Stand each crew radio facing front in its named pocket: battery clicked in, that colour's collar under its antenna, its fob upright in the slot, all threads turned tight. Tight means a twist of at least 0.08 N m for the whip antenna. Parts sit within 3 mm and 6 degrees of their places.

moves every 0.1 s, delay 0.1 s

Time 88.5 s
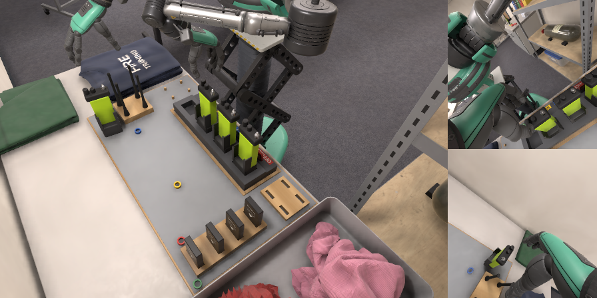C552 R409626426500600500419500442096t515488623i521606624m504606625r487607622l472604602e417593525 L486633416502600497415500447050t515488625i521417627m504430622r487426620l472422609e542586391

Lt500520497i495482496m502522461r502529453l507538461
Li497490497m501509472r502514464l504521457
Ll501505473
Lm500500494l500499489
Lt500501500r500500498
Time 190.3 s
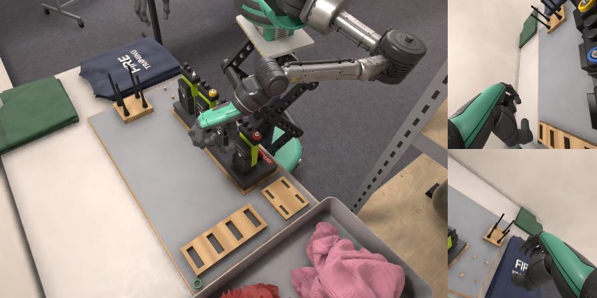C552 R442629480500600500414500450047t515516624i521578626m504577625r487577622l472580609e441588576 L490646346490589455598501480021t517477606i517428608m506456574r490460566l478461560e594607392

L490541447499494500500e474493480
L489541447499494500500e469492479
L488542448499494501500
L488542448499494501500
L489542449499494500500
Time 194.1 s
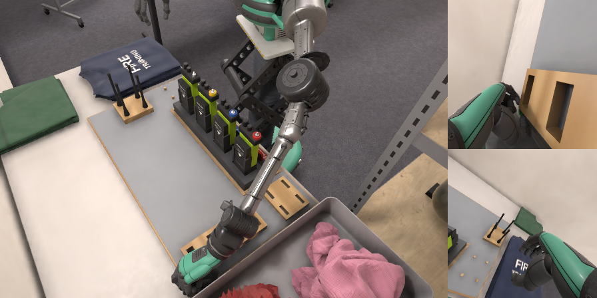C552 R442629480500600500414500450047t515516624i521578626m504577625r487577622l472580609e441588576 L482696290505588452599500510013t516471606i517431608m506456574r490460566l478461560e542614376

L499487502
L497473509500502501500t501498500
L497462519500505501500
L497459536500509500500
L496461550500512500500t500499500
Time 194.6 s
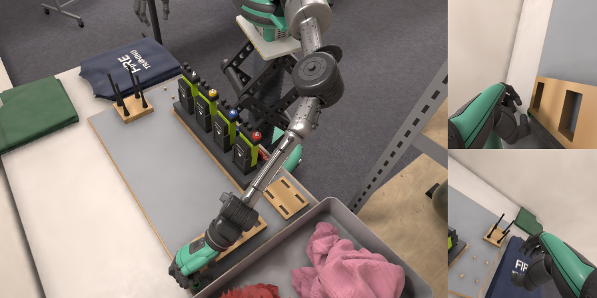C552 R441629480500600500414500450047t515516624i521578626m504577625r487577622l472580609e441588576 L481685295502588452600500506009t518468606i517432608m506456574r490460566l478461560e555603374

L495465558500515500500t500499500
L496467560500517500500t500499500
L497470561500520500500t500503500i500502499
L498471562500521500500t500500499i501504498m500500499r500500499l501499499
L500472562501524500500t500498500i501505500m499500500r500500501l501500500
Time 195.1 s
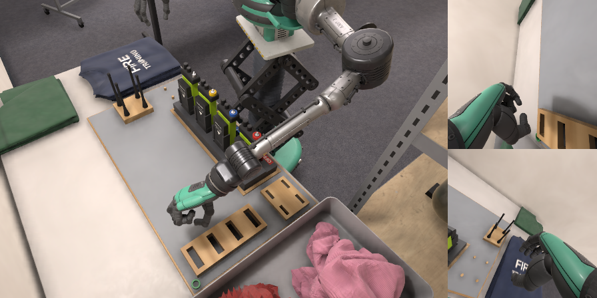C552 R442629480500600500414500450047t515516624i521578626m504577625r487577622l472580609e441588576 L478668325488587452597500477009t518468606i517433607m506456574r490460566l478461560e576595380

L503473562501526499500i500504501r500500501
L505473562501529500500i500504501m500500501e523499512
L506474562501531500500i501505500e520503511
L506474562501532500500t500499500i501505500e515505509
L506476562500533500500t500498500i501505500
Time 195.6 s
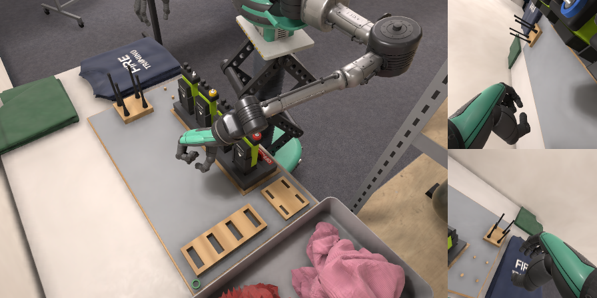C552 R442629480500600500414500450047t515516624i521578626m504577625r487577622l472580609e441588576 L478654357468587463575500434002t518465606i518440608m506456574r490460567l479461560e587594386

L506479562500534500500i500505500
L504480562501534500500t500498500i500505500
L502483564501533499500t500498500i500505499
L499487565501531499500t500497500
L495491565501529500500
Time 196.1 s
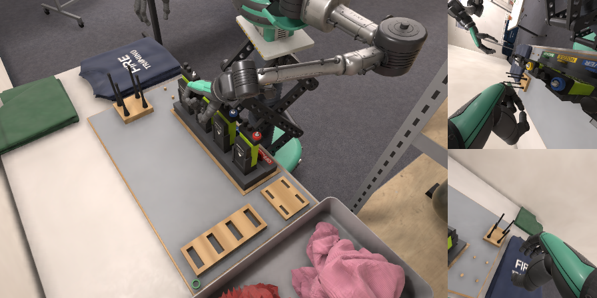C552 R442629480500600500414500450047t515516624i521578626m504577625r487577622l472580609e441588575 L479644390453587486527500404000t518463606i519447608m506456574r490460567l479461560e586595385

L493494565501526500500t500496500
L491497562501523500500t500496500i500501500
L490499556501520500500t500500499r500500499
L490501546501516500500t500499498i500503498m500500498r500500498l500499498
L492503536500512500500i501504498m500500497r500500497l500500498
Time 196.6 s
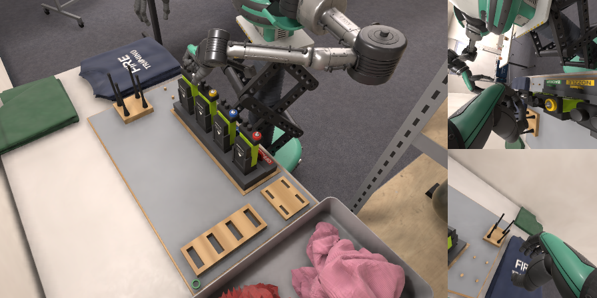C552 R442629480500600500414500450047t515516624i521578626m504577625r487577622l472580609e441588575 L474642422452587507486500401000t517460607i519448608m506456574r490460566l479461560e570596378

L495504524500508500500t501497498i501504498m500500497r500500497l500500497
L497503514500505500500t500498499i500502499m500500497r500500497l500500498
L499501506m500500497l500499498
L500500502r500499498
L500500500l500499499
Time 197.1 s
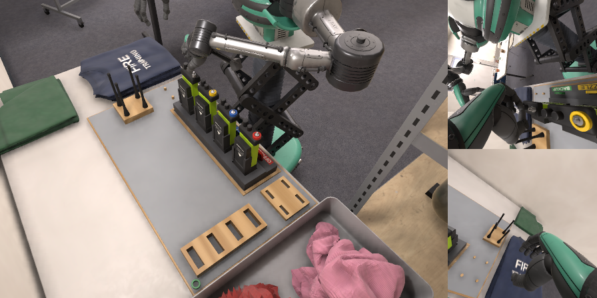C552 R442629480500600500414500450047t515516624i521578626m504577625r487577622l472580609e441588575 L472644431453588512476500403000t517460606i519449607m506456569r490460562l479460556e564596376

hold
hold
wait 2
L500497493501498500500t500500499i500500499
L500494483501494500500t500506501i499492500m500500502r500500502l500500501
L500493469500488500500t500512501i498485501m500501504r500501504l501502503
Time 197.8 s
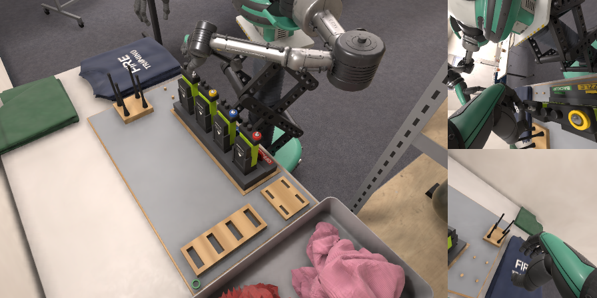C552 R442629480500600500414500450047t515516624i521578626m504577625r487577622l472580609e441588576 L472643428453587511479501402000t517462606i519447607m507456569r490459561l478460555e566596376

L501492457500483500500t500513501i498484501r500501505
L502493444501477500500m500500502r500500502l501501503
L502494436501473499500m500499502r500500501e532501512
L502499432501470499500i500499500e527503512
L501503432501469499500
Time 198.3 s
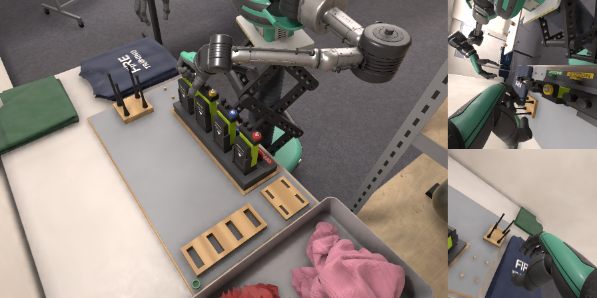C552 R442629480500600500414500450047t515516624i521578626m504577625r487577622l472580609e441588576 L473640399453588492521503402016t517475607i517431608m507456574r490460566l479461559e581596382

L500508433501469500500
L500514434500469500500
L500519435500468500500
L500523435501469500500
L500527436501470500500
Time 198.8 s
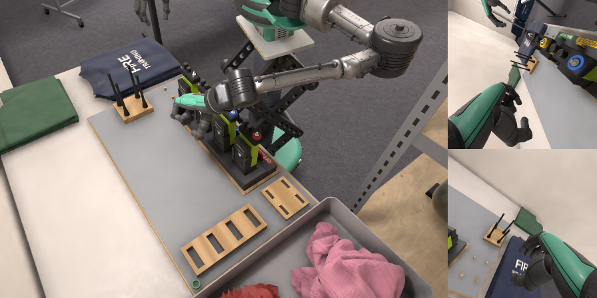C552 R442629480500600500414500450047t515516624i521578626m504577625r487577622l472580609e441588576 L475648363464589471569505428016t517475607i517431608m507456574r490460566l479461559e585594384

L500529437500471500500
L500532439500473500500
L500534440500474500500
L501535440500476501500
L501536441500478501500
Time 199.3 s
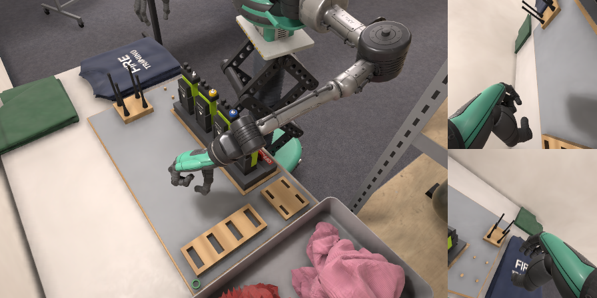C552 R442629480500600500414500450047t515516624i521578626m504577625r487577622l472580609e441588576 L477664331481589459595505468016t517475607i517431608m507456574r490460566l479461559e577595380

L501537441500480501500
L502538442500481500500
L503538443499483500500
L503536447499486500500
L503532455499489500500
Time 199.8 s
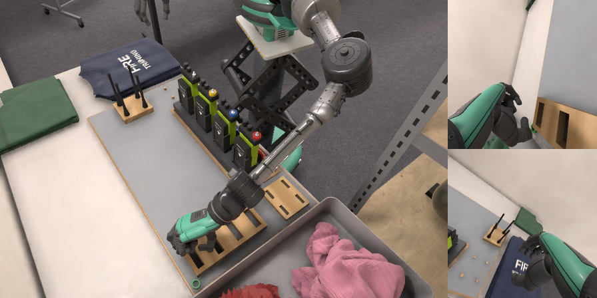C552 R442629480500600500414500450047t515516624i521578626m504577625r487577622l472580609e441588576 L480683301495589456600506499016t517475607i517431608m507456574r490460566l479461559e557602375

L502527465499492500500
L501520478499494500500
L500514488
L500508496500499500500
hold
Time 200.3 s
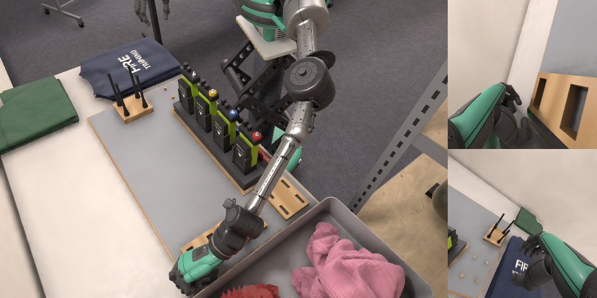C552 R442629480500600500414500450047t515516624i521578626m504577625r487577622l472580609e441588576 L481691289499589455599506508016t517475607i517431608m507456574r490460566l479461559e544612376

hold
hold
hold
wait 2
L500503500
L500506500499500500500
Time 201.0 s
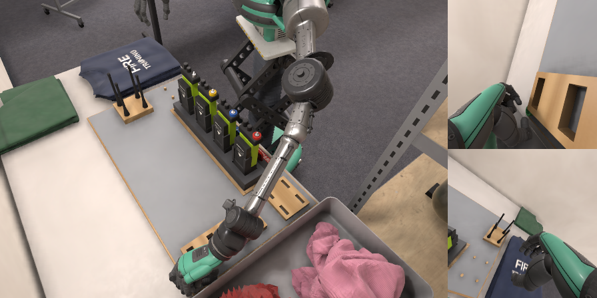C552 R442629480500600500414500450047t515516624i521578626m504577625r487577622l472580609e441588576 L481692290499589455599506509016t517475607i517431608m507456574r490460566l479461559e544613376

L499509500
L500510499
L500509500
L500506500
hold
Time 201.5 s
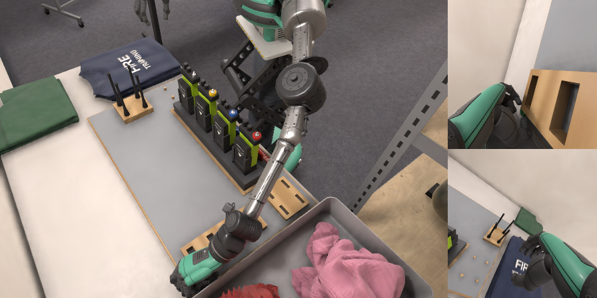C552 R442629480500600500414500450047t515516624i521578626m504577625r487577622l472580609e441588576 L481696289499589454599506509016t517474606i517431608m507456574r490460566l479461559e541616377

L500503500
hold
hold
Lt501502502
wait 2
L499503500t501496501i500505500e501506502
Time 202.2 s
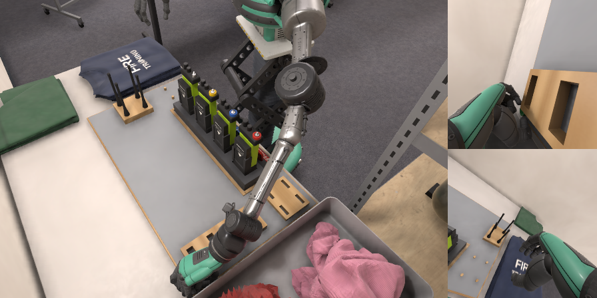C552 R442629480500600500414500450047t515516624i521578626m504577625r487577622l472580609e441588576 L481696289499589454599506509016t516474606i517431608m507456574r490460566l479461559e541616377

L499504500500501501500e500507503
Li501505500e500505503
Li501505500
L498504500i501505500
Lt501497501i500505500
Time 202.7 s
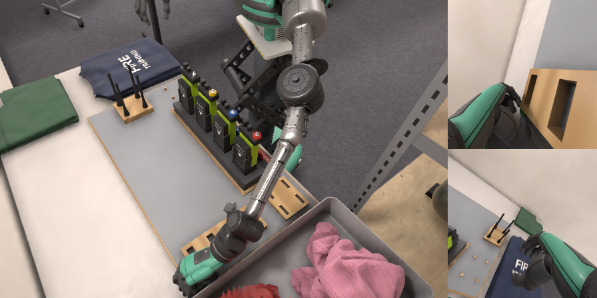C552 R442629480500600500414500450047t515516624i521578626m504577625r487577622l472580609e441588576 L481696289498589454599506508010t516472606i518438608m507456574r490460566l479461559e541618377

Lt501500500i500502499
Lt501497499i500503498m500500498r500499498l500499498
Lt502495498i501505497m500500497r500500497l500500497
Lm500500497
L498502501t502495499i501507497m500500497r500500497l501500497
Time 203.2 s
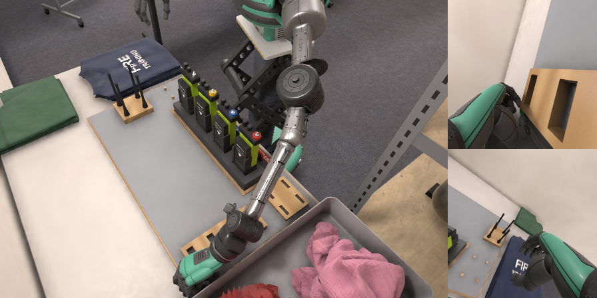C552 R442629480500600500414500450047t515516624i521578626m504577625r487577622l472580609e441588576 L481696289498589454599506508008t516469605i518438608m507456571r490460563l479461557e541618377

L498499501m500500497r500500497
L498496501m500500497r500500497l501499498
L499493501m500500497r500500497l500500498
L500490500t500498498i501505498m500500497l500500498
L500489500i501504499m500500497r499499498l500499498e507496499
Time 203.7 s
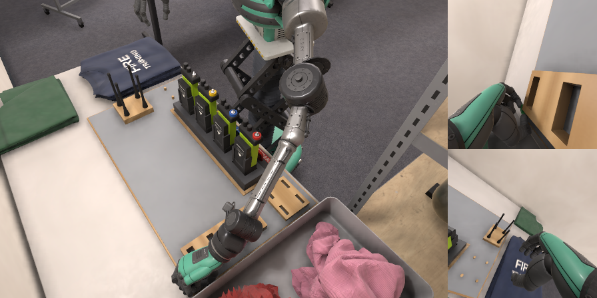C552 R442629480500600500414500450047t515516624i521578626m504577625r487577622l472580609e441588576 L481694289498589454599507508005t518468606i518441607m507456567r491460559l479460553e544615376

L500493501l500499500
Lt500499500i500502500m500499500r499498500
Lm500500501
Lt500499500i500503499r500499500
Lt500498499m500500499r500499499l500499499
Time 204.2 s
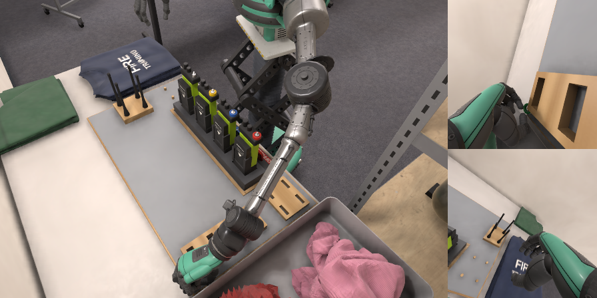C552 R442629480500600500414500450047t515516624i521578626m504577625r487577622l472580609e441588576 L481692289498589454599507508003t518467605i519443607m507456566r490458558l479459553e545615376

Li501503498m500499498r500499498
Lt501498499i501504498m500499498r500499498l500499498
hold
Lt500496500i501506498m500500499
hold
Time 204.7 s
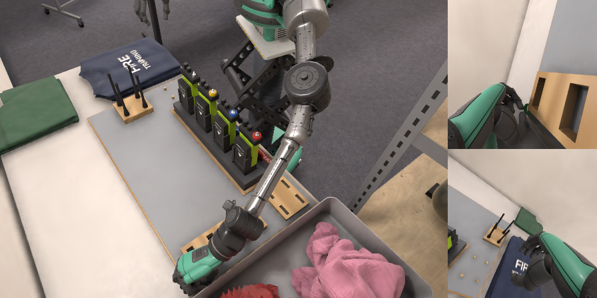C552 R442629480500600500414500450047t515516624i521578626m504577625r487577622l472580609e441588576 L481692289498589454599507508000t518464604i519444607m507455563r490457556l478458551e545615376

Lt500497500i501506498r500500499
Lt500497499i501506497
hold
Li501506497
Lt500498500
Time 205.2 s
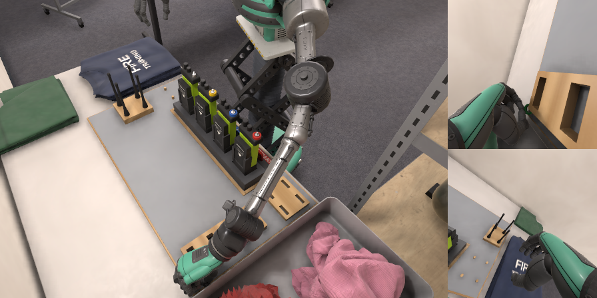C552 R442629480500600500414500450047t515516624i521578626m504577625r487577622l472580609e441588576 L481692289498589454599507508000t518460603i519447607m507455563r490457556l478458551e545615376

L500500502t500500501i501504498r500500501
L500499502t500505502i500497499m500500503r500501502l501501503
L500497501t499510501i498488500m500503506r500502506l501503505
L501496501t499513501i498485500m499499508r500503506l501502507
L500495500t499511502m499500506r500501507
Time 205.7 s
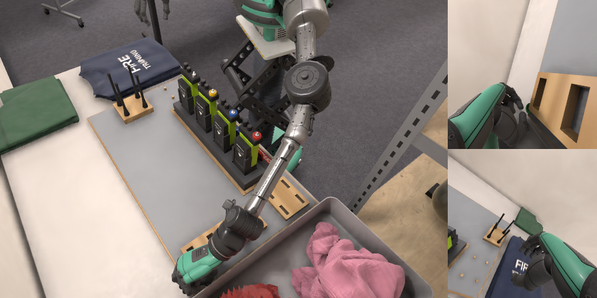C552 R442629480500600500414500450047t515516624i521578626m504577625r487577622l472580609e441588576 L481691289498589454599507508007t517469605i518436607m506457569r490460561l479461556e546614376

L500496500t500506501m500500506l500500503
Lr500500502l500500502
Lm500500502r500500501
L500499500
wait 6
L500499500
R500499500 L500498500
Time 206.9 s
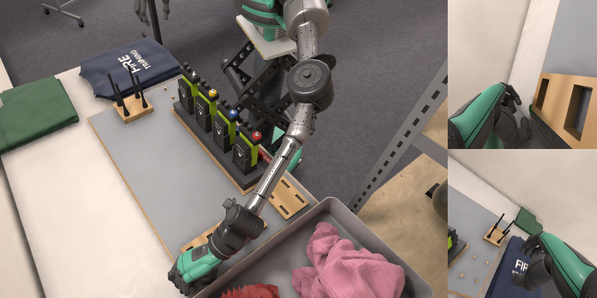C552 R442629480500600500414500450047t515516624i521578626m504577625r487577622l472580609e441588576 L481690289498589454599507508016t517474606i517431607m506456574r490460566l479461560e546614376

R500498500e499504499 Le505500498
Re497508498 Le508502496
Re496511498 L500500500e510504496
Re496511497 Le511505496
Re496511497 Le510506497
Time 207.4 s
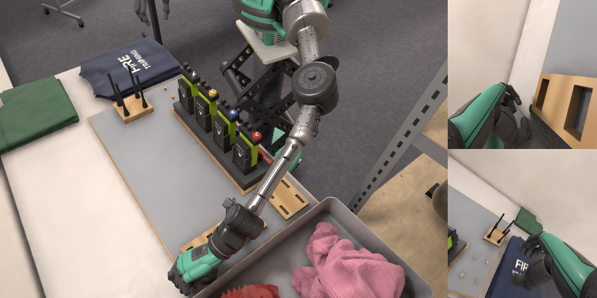C552 R442629480500600500414500450047t515516624i521578626m504577625r487577622l472580609e440592575 L481689289498589454599507508016t517474606i517431607m506456574r490460566l479461560e550615374

Re496511497 Le508507497
R500499500e497509497 L499498500e506505498
R500501500e497507498 L500501501e504505499
R500500500 L500500500
hold
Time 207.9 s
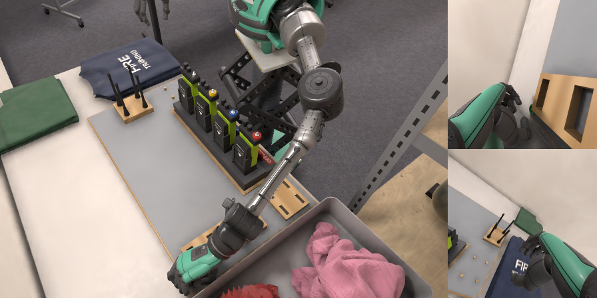C552 R441629480500600500414500450047t515516624i521578626m504577625r487577622l472580609e438596573 L481690289498589454599507508016t517474606i517431607m506456574r490460566l479461560e553617374

hold
hold
hold
L499502501503500500500
L499504501507500499500
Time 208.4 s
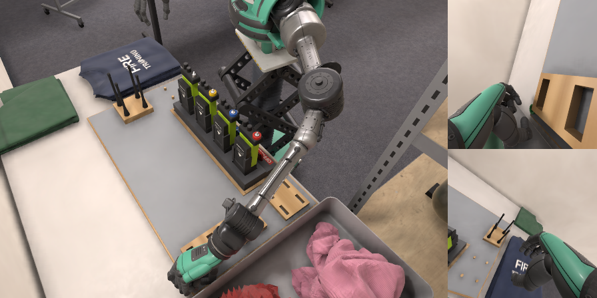C552 R442629480500600500414500450047t515516624i521578626m504577625r487577622l472580609e438596574 L481690289498590456599506508016t517474606i517431607m506456574r490460566l479461560e552618374

L498507502511500499500
L498509502513500499500
L499511502509500500500
L499511501504500500500
L500510501
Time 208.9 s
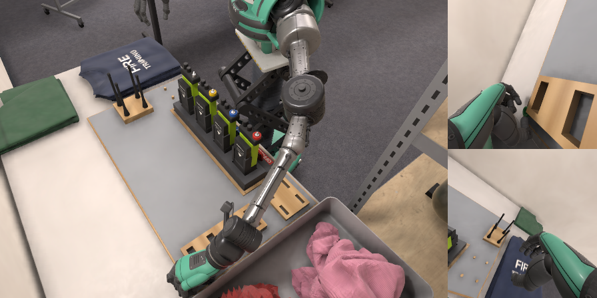C552 R442629480500600500414500450047t515516624i521578626m504577625r487577622l472580609e438596574 L480695291498595470599505509016t517474606i517431607m506456574r490460566l479461560e543623374

L501508500
L501504500
hold
Lt500501501
hold
Lt500501502
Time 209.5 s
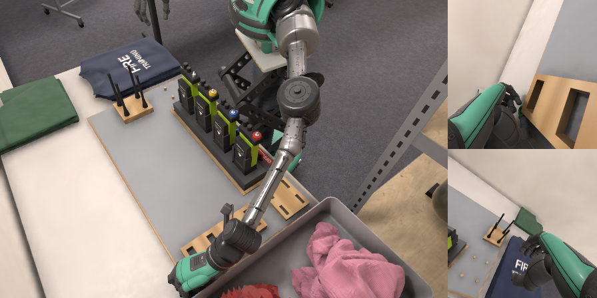C552 R442629480500600500414500450047t515516624i521578626m504577625r487577622l472580609e438596574 L480696291499596470599504509016t517474606i517431607m506456574r490460566l479461560e542624374

Lt500502502
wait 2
L500502498t500496501i500505501
L499502498500501500500
L499502498i501505500
Li501506499
Lt500498500i501506499
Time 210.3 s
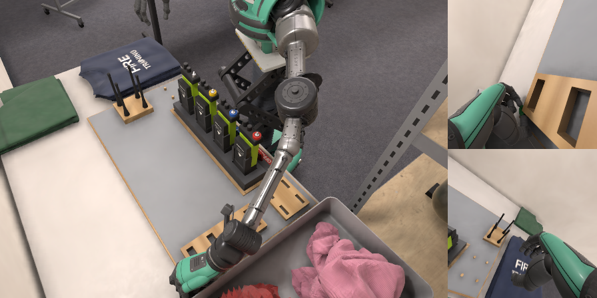C552 R442629480500600500414500450047t515516624i521578626m504577625r487577622l472580609e438596574 L480696290499596471600504509010t517471606i518437608m506456574r490460566l479461560e540625374

Lt500502500i500501500
Lt500499499i500502499m500500498r500500499l500500499
Lt500496498i500503498m500500497r500500497l501500497
Lt500496499m500500497
Lt501496499i501505498m500500497r500500497l501499497
Lm500500497r500500497l501500498
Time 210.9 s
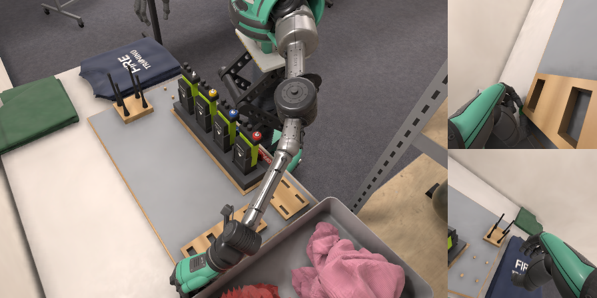C552 R442629480500600500414500450047t515516624i521578626m504577625r487577622l472580609e438596574 L480696290499596471600504508008t517470606i518438607m506456571r490460563l479461557e540625374

Lm500500497r500500497l500500498
Lt500497499m500500497r500500497l500500498
hold
Lm500500497r500499497l500499498
L499500500
L499499500m500500497l500499498
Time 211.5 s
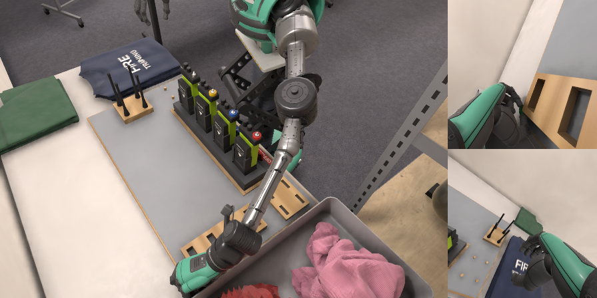C552 R442629480500600500414500450047t515516624i521578626m504577625r487577622l472580609e438596574 L480696290499596471600504508008t518469606i518438608m506456566r491460558l479460553e540625374

L499496500m500499498r499499499
L500493500
L501488500
L500484502500501500500r500498499l500499499
L499480512500505501500
